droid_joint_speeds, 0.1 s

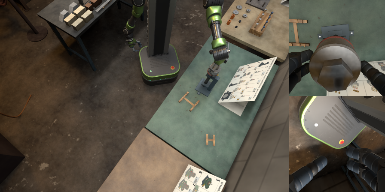R joints 102 -5 30 39 -41 95, 100 -253 645, -4 54 -84, -72 57 40, 29, tips 0 -24 145, 12 23 147, -12 23 146. L joints -6 45 37 -32 -108 -53, 667 211 1021, 0 2 -100, -56 83 1, 71, tips 0 43 145, 12 -44 147, -12 -46 146. Torso joints 822. Base. Camera 1236 -357 2042, -40 5 -92, 16 99 -2

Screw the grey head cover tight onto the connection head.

[-0.01, 0.01, -0.01, 0.01, 0.01, 0.00, 0.77, 0.000, 0.000, 0.000, 0.000, 0.000, 0.000, 0.000, 0.000, 0.000, -0.11, -0.45, 0.80, -0.57, 0.53, -1.51, 0.58, 0.000, -0.011, -0.005, 0.000, 0.011, -0.005, 0.000, 0.000, 0.000, 0.000, 0.000, 0.000, 0.00]
